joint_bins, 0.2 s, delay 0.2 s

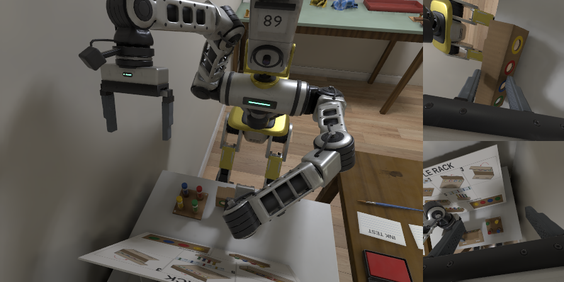R joints 159 -23 140 66 -135 -86 -24, 501 -210 384, 43 5 -90, 4 -100 -3, 110. L joints 103 0 -113 49 -35 110 -39, 426 13 81, -65 -3 -76, 76 5 -65, 45. Torso joints 234. Base. Camera 769 26 689, -66 -21 -72, -28 96 -2

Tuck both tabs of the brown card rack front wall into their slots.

128 128 128 128 128 128 128 255 130 131 128 138 127 121 131 91 128 128 128 128
